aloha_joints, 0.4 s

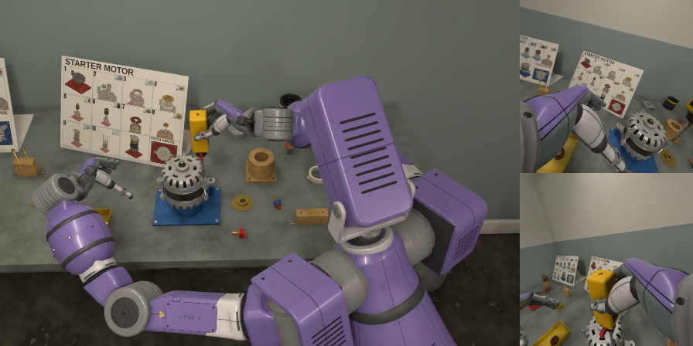R joints 113 20 -61 111 34 -86 107, 577 75 336, 38 62 -68, 92 -33 22, 33, tips 29 30 126, 21 80 127, 3 74 127, -12 69 122. L joints 98 48 -33 62 98 -78 12, 637 280 241, -10 -70 -71, -99 14 0, 96, tips 15 13 123, 21 -105 124, 4 -107 125, -13 -107 122. Torso joints 381. Base. Camera -218 508 1151, 54 -42 -73, -60 -80 2
[1.702, 0.835, -0.583, 1.088, 1.704, -1.356, 0.204, 1.00, 0.015, 0.013, 0.123, 0.021, -0.105, 0.124, 0.004, -0.107, 0.125, -0.013, -0.107, 0.122, 1.975, 0.354, -1.056, 1.938, 0.596, -1.494, 1.872, 0.34, 0.029, 0.030, 0.126, 0.021, 0.080, 0.127, 0.003, 0.074, 0.127, -0.012, 0.069, 0.122, 0.381, 0.000, 0.000, 0.000]

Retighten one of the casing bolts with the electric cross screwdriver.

[1.703, 0.834, -0.583, 1.085, 1.703, -1.357, 0.203, 1.00, 0.015, 0.013, 0.123, 0.021, -0.105, 0.124, 0.004, -0.106, 0.125, -0.013, -0.107, 0.121, 1.974, 0.349, -1.057, 1.927, 0.608, -1.499, 1.868, 0.19, 0.021, 0.068, 0.110, 0.021, 0.062, 0.124, 0.004, 0.062, 0.124, -0.011, 0.060, 0.120, 0.381, 0.000, 0.000, 0.000]
